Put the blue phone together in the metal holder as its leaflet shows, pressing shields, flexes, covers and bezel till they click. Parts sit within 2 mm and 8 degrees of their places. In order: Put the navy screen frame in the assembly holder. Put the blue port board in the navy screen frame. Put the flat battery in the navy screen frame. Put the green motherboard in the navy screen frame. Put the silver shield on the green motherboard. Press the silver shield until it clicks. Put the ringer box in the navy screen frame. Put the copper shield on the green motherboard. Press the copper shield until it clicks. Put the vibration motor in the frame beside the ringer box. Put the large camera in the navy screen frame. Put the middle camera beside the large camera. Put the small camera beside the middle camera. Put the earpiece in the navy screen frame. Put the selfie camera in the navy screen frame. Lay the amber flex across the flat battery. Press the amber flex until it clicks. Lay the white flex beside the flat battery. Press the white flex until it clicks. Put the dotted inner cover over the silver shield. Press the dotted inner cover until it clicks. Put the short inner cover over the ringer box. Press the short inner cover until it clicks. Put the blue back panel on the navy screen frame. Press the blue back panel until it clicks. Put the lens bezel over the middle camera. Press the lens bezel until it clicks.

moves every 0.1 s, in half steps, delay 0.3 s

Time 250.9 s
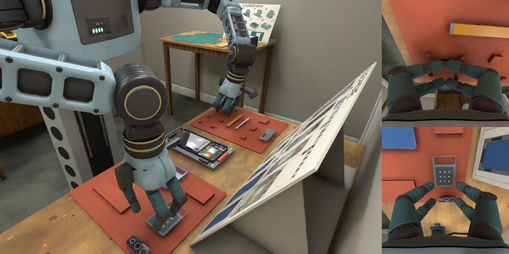C531 R483589327500600500575500434039t519472631i519527631m481527631r481472631e414507309 L531604449481597514441500419003t519509609i519490609m481493609r481507609e528514507

L497482501
L497476501
L499478502
hold
hold
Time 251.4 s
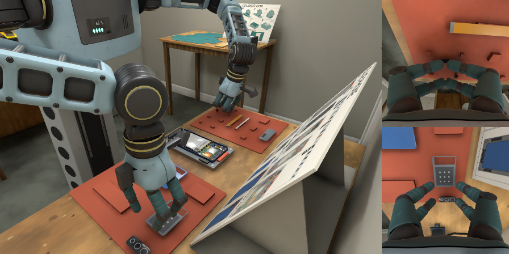C531 R483589327500600500575500434039t519472631i519527631m481527631r481472631e414507309 L531603449481597514441500419003t519509609i519490609m481493608r481507608e528514508

hold
hold
L496480498
L494462488
L486456451500502500500
L475462408e529486421
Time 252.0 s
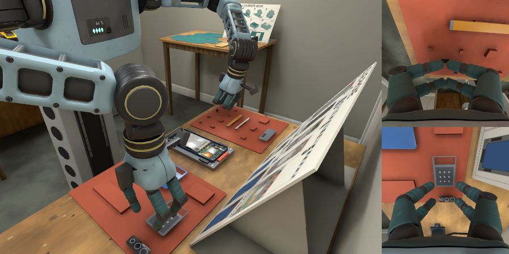C531 R483589327500600500575500434039t519472631i519527631m481527631r481472631e414507309 L531600449480597514441500419003t519509609i519490609m481493608r481507608e528512509

L465472368500504500500e535496384
L458480345500504500500e532500358
L454486335500506500500
L452494331
L451500328498506499500
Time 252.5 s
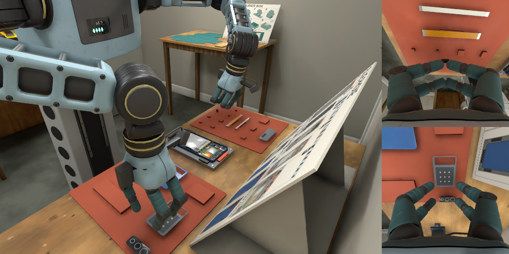C531 R483589327500600500575500434039t519472631i519527631m481527631r481472631e414507309 L527594435481597515440500420003t519509609i519490609m481493608r481507608e531511500

L450504330
L452510336496504498500
L457514349496504498500
L465526386
L477534427
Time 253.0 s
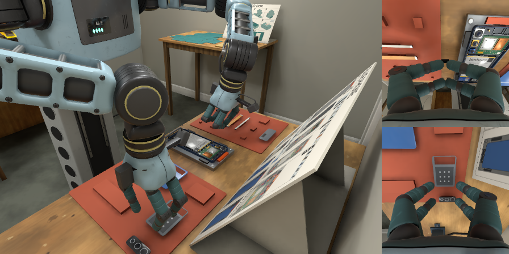C531 R483589327500600500575500434039t519472631i519527631m481527631r481472631e414507309 L519593402481597517437501422003t519509609i519490609m481493608r481507608e532514468

L489528464
hold
hold
hold
L499502502
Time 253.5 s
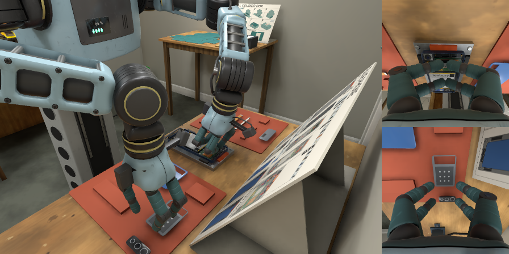C531 R483589326500600500575500434039t519472631i519527631m481527631r481472631e414507309 L513598383482597516436501423003t519509609i519490609m481493608r481507608e524520447

hold
hold
L501504503499502502500
L501510503
L501512503
L498512504
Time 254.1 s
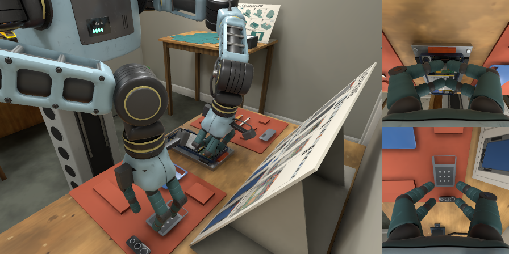C531 R483589327500600500575500434039t519472631i519527631m481527631r481472631e414507309 L513599383482597516436501423003t519509609i519490609m481493608r481507608e523520447

L498508504
hold
hold
hold
hold
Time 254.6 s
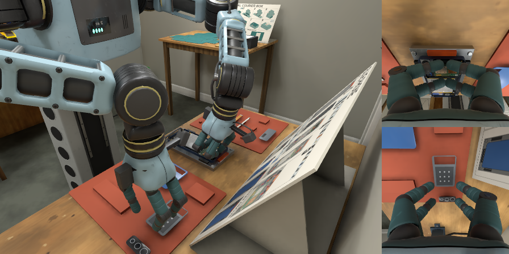C531 R483589327500600500575500434039t519472631i519527631m481527631r481472631e414507309 L513601383482597516435500424003t519509609i519490609m481493608r481507608e523522447

L501500503
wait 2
L501498503
L500496504
L500498504
hold
L499500502
L499500502
hold
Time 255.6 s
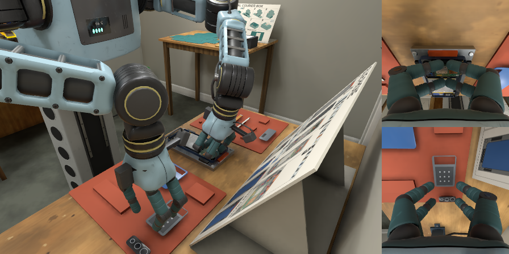C531 R483589327500600500575500434039t519472631i519527631m481527631r481472631e414507309 L514601383482597515435500424003t519509609i519490609m481493608r481507608e523521447

L499500502500498500500
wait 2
Li500503498
Lt500499500i500501500m500501500r500499500
Lt500501500i500499500m500499500r500501500
Lt500503500i500497500m500497500r500503500
hold
Lt500502500i500498500
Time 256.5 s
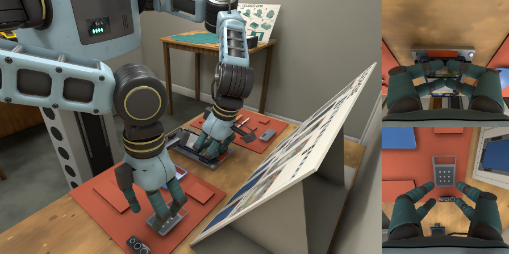C531 R483589327500600500575500434039t519472631i519527631m481527631r481472631e414507309 L514601383481597515436500423003t519509609i519490609m481493608r481507608e523522447

L498498504
L501490503
L501480503
L501472503m500499500r500501500
L498470504i500501500
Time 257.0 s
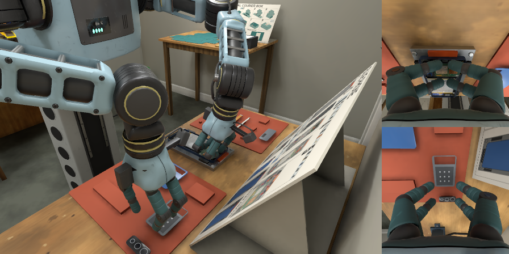C531 R483589327500600500575500434039t519472631i519527631m481527631r481472631e414507309 L514601383482597515436500423008t519512609i519488609m481490608r481510608e523521447

L498478504m500499501r500501501
Lm500499501r500501501
hold
hold
hold
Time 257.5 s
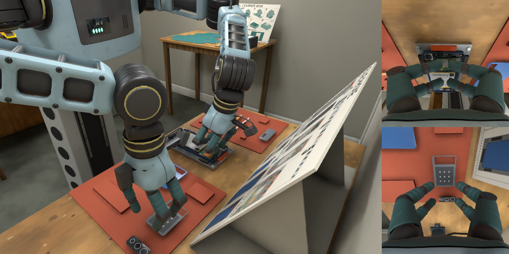C531 R483589327500600500575500434039t519472631i519527631m481527631r481472631e414507309 L514597383481597515436500423007t519512609i519488609m481490608r481510608e524519448

L499484511t500499500i500501500
L501472525498500499500
L505470560497500496500
L508476599494500495500
L511484636493500492500e548460633
L512490661492500489500
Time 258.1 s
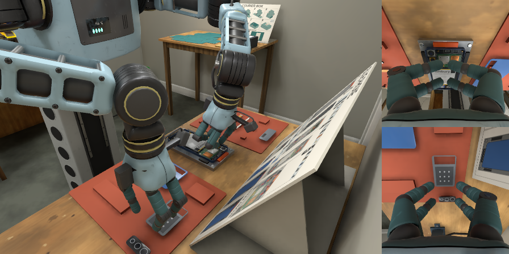C531 R483589326500600500575500434039t519472631i519527631m481527631r481472631e414507309 L514594385482597515436500423006t519511609i519489609m481489609r481511609e525518449

L513494674492500489500
L512498680492500489500
L512504680492500489500
L510510680492500489500
L509514668494500490500
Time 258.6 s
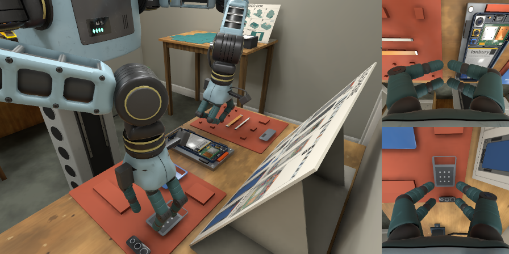C531 R483589327500600500575500434039t519472631i519527631m481527631r481472631e414507309 L518592415490599508436500423005t519511609i519489609m481489609r481511609e534510482

L506518651493500492500
L504526613496500494500
L501534573
L500528538
hold
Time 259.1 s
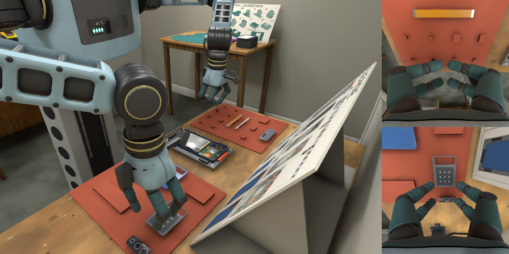C531 R483589327500600500575500434039t519472631i519527631m481527631r481472631e414507309 L520594446496600502436499423005t519511609i519489609m481489609r481511609e524510516

hold
L498502504
hold
hold
L497510501
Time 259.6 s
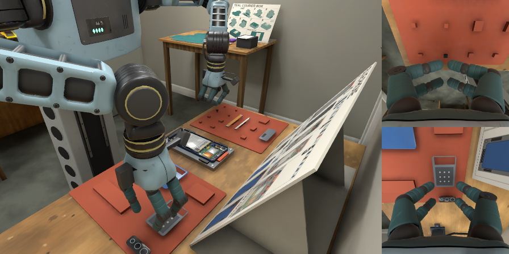C531 R483589327500600500575500434039t519472631i519527631m481527631r481472631e414507309 L520598451497600502436500423005t519511609i519489609m481489609r481511609e522511519

L497520501499500497500
L497528501e507504490
L500530500e509504486
L499524502
hold
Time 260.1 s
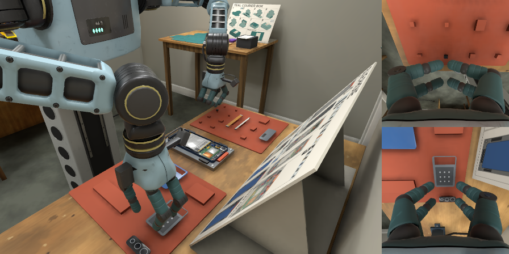C531 R483589327500600500575500434039t519472631i519527631m481527631r481472631e414507309 L520601451497600502436500423005t519511609i519489609m481489609r481511609e523512518

hold
L497500501
hold
hold
hold
hold
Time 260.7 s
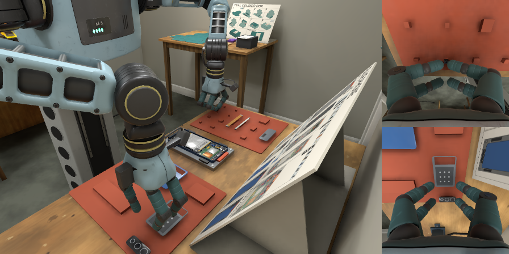C531 R483589327500600500575500434039t519472631i519527631m481527631r481472631e414507309 L520604451498600502436500423005t519511609i519489609m481489609r481511609e523512517

L498498499
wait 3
Lt500495500i500505500m500505500r500495500
hold
Lt500495500i500505500m500505500r500495500
Lt500499499i500501499m500501499r500499499
Lt500498498i500503498m500503498r500497498
Li500503497
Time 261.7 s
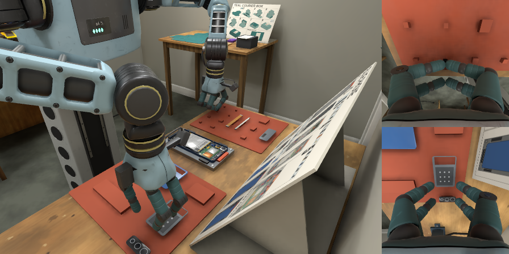C531 R483589327500600500575500434039t519472631i519527631m481527631r481472631e414507309 L520603451498600502436500423000t519507610i519492609m481493609r481507609e524512517

Li500504498m500503498r500497498
L497492501
L497486501
L500478500i500504497
L500478500
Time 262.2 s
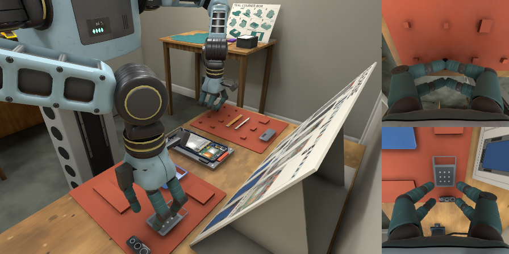C531 R483589327500600500575500434039t519472631i519527631m481527631r481472631e414507309 L520603451498600502436500423000t519507609i519492609m481494609r481506609e523512517

L500482500
hold
hold
hold
hold
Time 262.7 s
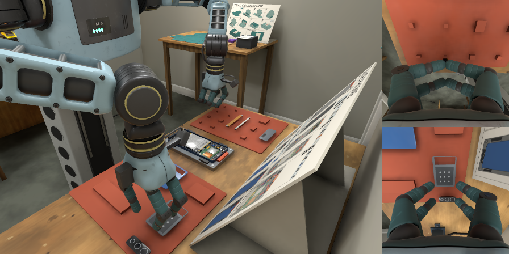C531 R483589327500600500575500434039t519472631i519527631m481527631r481472631e414507309 L520600451498600502436500423000t519507609i519493609m481494609r481506609e523511518

L498482499
L496468489
L494462457
L489468420
L484476384
L482482361e555494356
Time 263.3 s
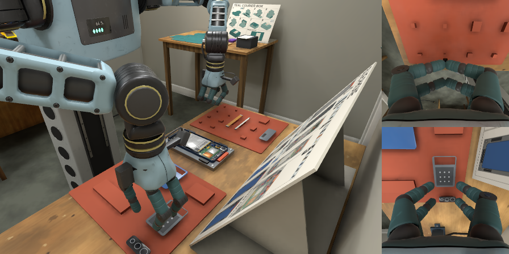C531 R483589327500600500575500434039t519472631i519527631m481527631r481472631e414507309 L520597450498600502436500423000t519507609i519493609m481494609r481506609e523510518

L478486350e544496346
L476490345
L475494342497502501500
L475500342
L475504342
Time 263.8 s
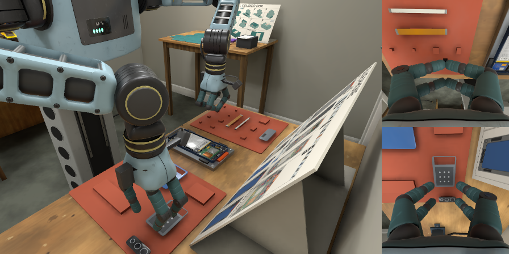C531 R484589327500600500575500434039t519472631i519527631m481527631r481472631e414507309 L518593426498600503436501423000t519507609i519493609m481494609r481506609e532509497

L476508345
L477512352
L480518369
L485530405
L493538446
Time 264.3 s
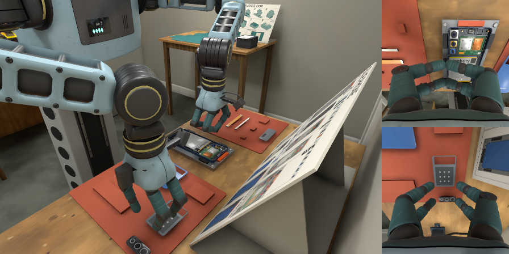C531 R483589327500600500575500434039t519472631i519527631m481527631r481472631e414507309 L513594392497600503435501424000t519507609i519493609m481494609r481506609e530514461

L497532479
L500520496
hold
hold
hold
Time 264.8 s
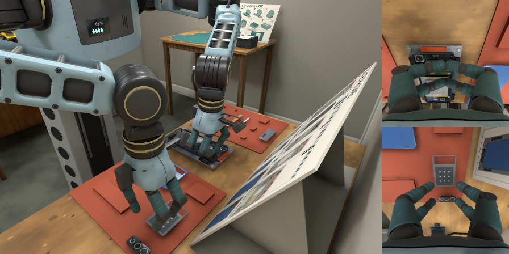C531 R483589327500600500575500434039t519472631i519527631m481527631r481472631e414507309 L511599380497600503435500424000t519507609i519493609m481494609r481506609e525518450

hold
hold
hold
hold
L500500504
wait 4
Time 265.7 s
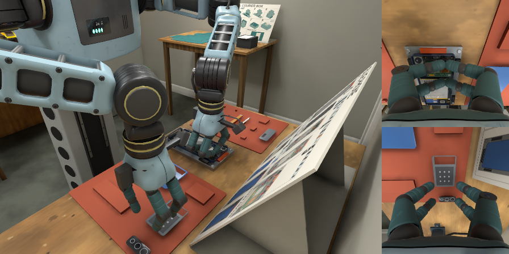C531 R483589327500600500575500434039t519472631i519527631m481527631r481472631e414507309 L511600380497600502435500424000t519507609i519493609m481494609r481506609e525519450

L499504502
L499510502500498500500
L501512503
L501512503
hold
L499504502
hold
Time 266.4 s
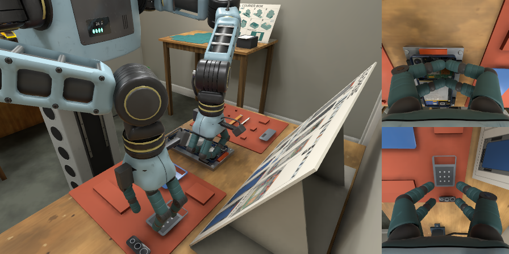C531 R483589327500600500575500434039t519472631i519527631m481527631r481472631e414507309 L511601380497600502436500423000t519507609i519493609m481494609r481506609e525520450

hold
hold
L498498504
L498496504
hold
L499500502
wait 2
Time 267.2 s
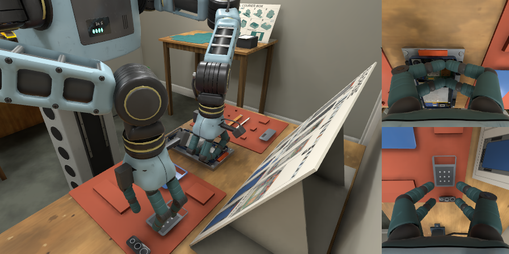C531 R483589327500600500575500434039t519472631i519527631m481527631r481472631e414507309 L511602380497600502436500423000t519507609i519493609m481494609r481506609e525520450

hold
hold
Lt500499500i500502498m500501499r500499499
Lt500500501i500501500m500500501r500500501
Lt500502500i500498500m500498500r500502500
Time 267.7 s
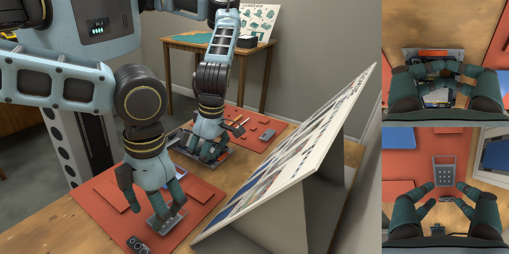C531 R483589327500600500575500434039t519472631i519527631m481527631r481472631e414507309 L511602380497600502436500423000t519507609i519493609m481494609r481506609e525520450

Lt500504500i500496500m500496500r500504500
hold
hold
Li500499500
Lt500502500
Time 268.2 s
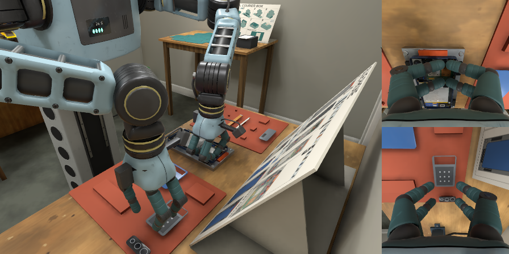C531 R483589327500600500575500434039t519472631i519527631m481527631r481472631e414507309 L511602380497600502436500423003t519509609i519490609m481491609r481509609e525520450

L497492501
L499484502500502500500t500503501
L499476502t500502501
L501470503t500500501
L501474503t500499500
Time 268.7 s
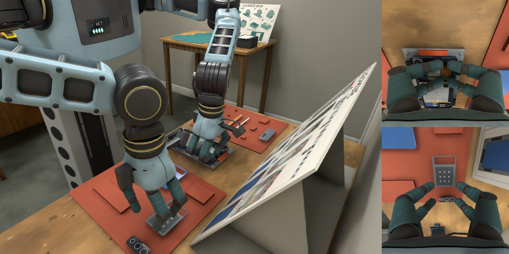C531 R483589327500600500575500434039t519472631i519527631m481527631r481472631e414507309 L511602380497600502436500423006t519511609i519489609m481489609r481511609e525520450

L498482504
L498490504
hold
hold
hold
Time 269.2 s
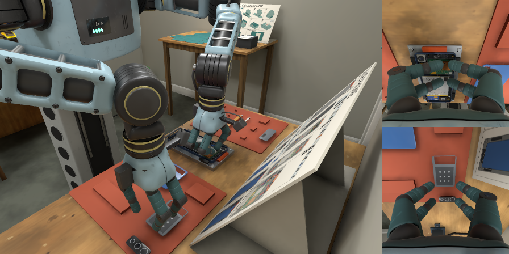C531 R483589327500600500575500434039t519472631i519527631m481527631r481472631e414507309 L511598380497600502435500424006t519511609i519489609m481489609r481511609e526518451

L506496512498498510500t500495500i500505500m500505500r500495500
L513494519494498522500
L516500527491498529500t500495500i500505500m500505500r500495500
L518508528491498529500t500499499i500501499m500501499r500499499
L512510521494498522500t500497498i500504498m500503498r500497498
Lt500498498i500503498
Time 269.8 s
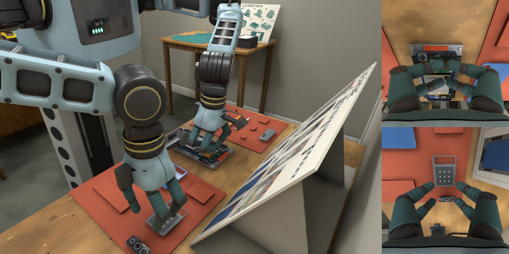C531 R483589326500600500575500434039t519472631i519527631m481527631r481472631e414507309 L512597381493600501436497423000t519508609i519492609m481492609r481508609e527518453

L501502507t500498499
L498498504499500502500
hold
hold
L501508503
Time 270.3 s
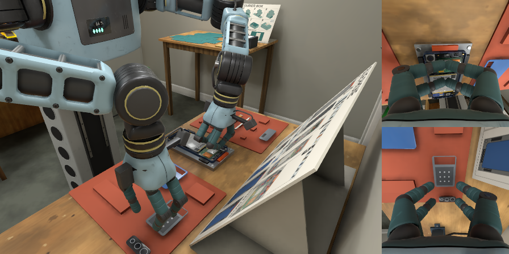C531 R483589327500600500575500434039t519472631i519527631m481527631r481472631e414507309 L514598384480598497438485423000t519506609i519493609m481494609r481506609e529521459

L499516502
L499520502
L499518502t500499499m500502499r500498499
L498512504
hold
Li500502498
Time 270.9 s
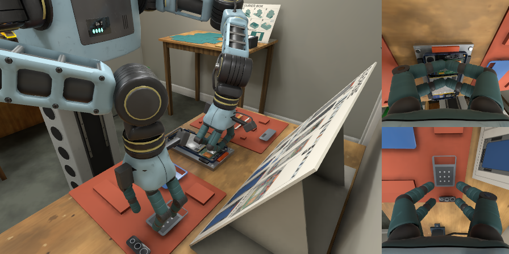C531 R483589327500600500575500434039t519472631i519527631m481527631r481472631e414507309 L514600384479598497438485423000t519506609i519493609m481494609r481506609e528522459

hold
hold
Lt500499499
Li500501499
hold
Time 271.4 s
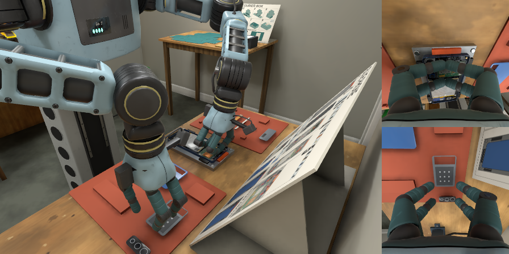C531 R483589327500600500575500434039t519472631i519527631m481527631r481472631e414507309 L514602384479598497438485423000t519506609i519494609m481494609r481507609e528523459

L499498502497500501500
L499496502
L499498502
hold
L499500502
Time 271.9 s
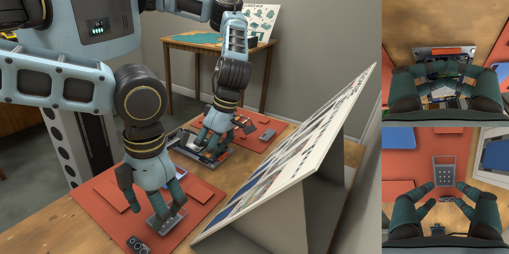C531 R483589327500600500575500434039t519472631i519527631m481527631r481472631e414507309 L514602384479598497438484423000t519506609i519493609m481494609r481507609e528523459

Lm500501499r500499499
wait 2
L498500499
hold
L497498496
L497498496
hold
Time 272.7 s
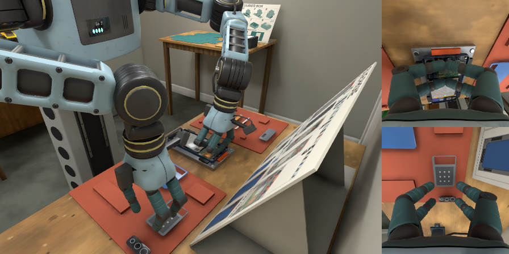C531 R483589327500600500575500434039t519472631i519527631m481527631r481472631e414507309 L514602384479598496438484423000t519506609i519493609m481493609r481507609e528523459

hold
Lm500502499r500498499
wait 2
L499490502
L499480502501502498500
L499472502
L498470504
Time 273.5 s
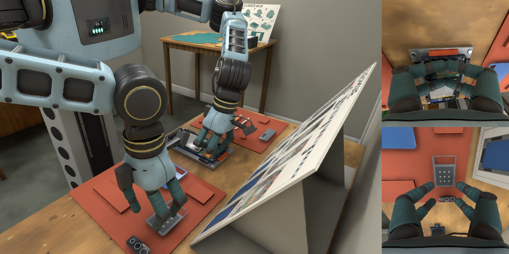C531 R483589327500600500575500434039t519472631i519527631m481527631r481472631e414507309 L513602383479598496438484423000t519506609i519493609m481493609r481507609e528523458

L498478504
hold
L499494502
hold
hold
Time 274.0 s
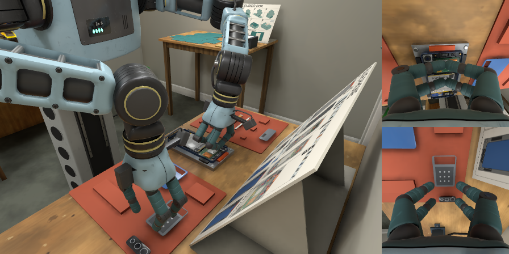C531 R483589327500600500575500434039t519472631i519527631m481527631r481472631e414507309 L513597383480598497437485424000t519506609i519493609m481493609r481507609e529521459

L504484511500492500500
L510472525501480498500t500501500i500500499m500500499r500500499e512476526
L530468558504450497500t500504500i500497500m500497500r500503500
L549476596507420494500t500506500i500495500m500495500r500505500
L567484629511390496500m500495500r500505500
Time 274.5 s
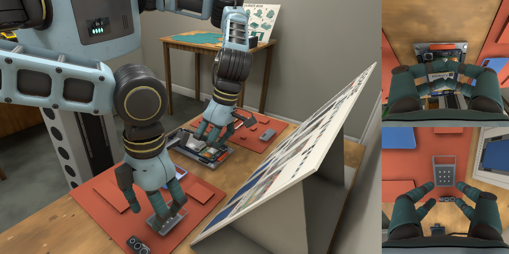C531 R483589326500600500575500434039t519472631i519527631m481527631r481472631e414507309 L514596384480598497439485422000t519506609i519493609m481493609r481507609e529521459

L576490647512372497500
L580498658513362500500
L582506658515360501500t500499500r500500501
L579514655515364505500r500499500
L573520641513374506500m500501500e471494612
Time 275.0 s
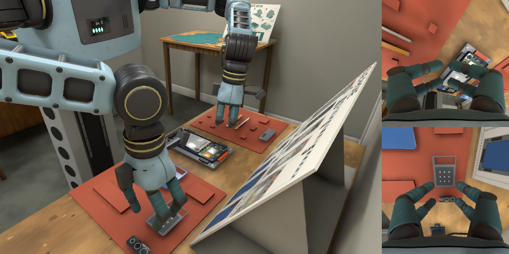C531 R483589327500600500575500434039t519472631i519527631m481527631r481472631e414507309 L525592404487599491495490401008t519512609i519488609m481488609r481512609e533514479

L555530608511404505500
L535536572507438503500
L518530537
hold
hold
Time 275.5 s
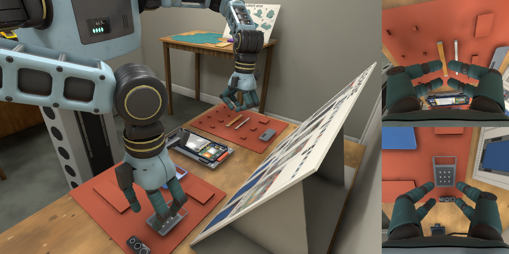C531 R483589327500600500575500434039t519472631i519527631m481527631r481472631e414507309 L540595430492599490570499429007t519511609i519488609m481489609r481511609e529513505

L498502504501498498500
hold
hold
hold
L499510502500498500500
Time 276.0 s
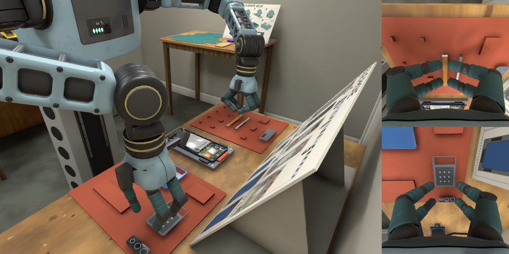C531 R483589327500600500575500434039t519472631i519527631m481527631r481472631e414507309 L541598433492599491576500435007t519511609i519488609m481489609r481511609e528514507

L499520502499498502500
L499530502
L497530501
L497522501
L497512501
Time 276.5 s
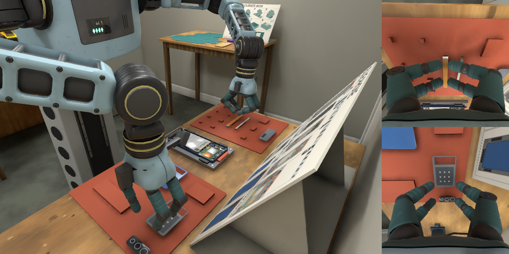C531 R483589327500600500575500434039t519472631i519527631m481527631r481472631e414507309 L541601434492599491577500436007t519511609i519488609m481489609r481511609e528515507

hold
hold
hold
hold
hold
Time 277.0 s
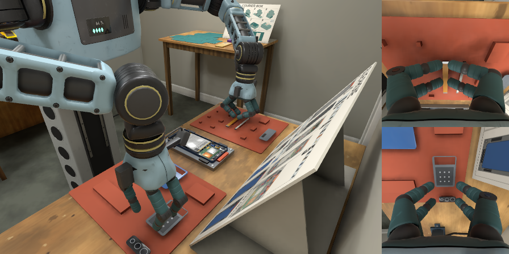C531 R483589327500600500575500434039t519472631i519527631m481527631r481472631e414507309 L541604433492599490577500436007t519511609i519488609m481489609r481511609e529516506

L498500499
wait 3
Lt500495500i500505500m500505500r500495500
hold
Lm500505500r500495500
Lm500504500r500496500
Lt500499499i500502498m500501499r500498499
Lt500498498i500504497m500502498r500498497
L497494501t500497498i500505497m500503497r500497497
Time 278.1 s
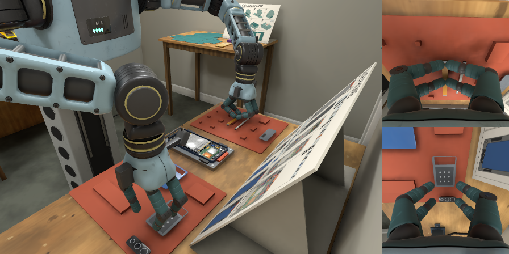C531 R483589327500600500575500434039t519472631i519527631m481527631r481472631e414507309 L541604433492599490577500436000t519508609i519491610m481493609r481507609e529516506

L497488501m500503498
L498482499
L500478500
L499480502
L499486502
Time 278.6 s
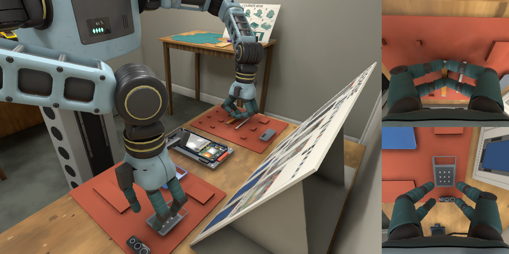C531 R483589327500600500575500434039t519472631i519527631m481527631r481472631e414507309 L541603433492599490577500436000t519507609i519491610m481494608r481507609e528516506

hold
hold
hold
L498480499
L492464494500504500500
